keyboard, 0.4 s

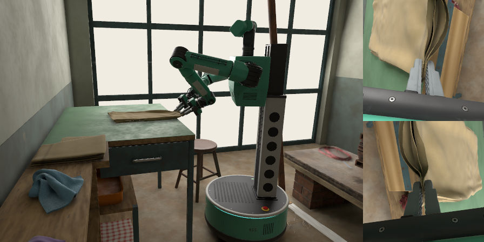R -32 399 1870, -64 54 -54, -55 -82 -17, 6. L 11 392 1741, -83 54 12, 55 82 16, 7. Base. Camera 1225, 0 25 97, 100 -1 0

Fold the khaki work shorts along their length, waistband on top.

R> d2 L> d1 r1
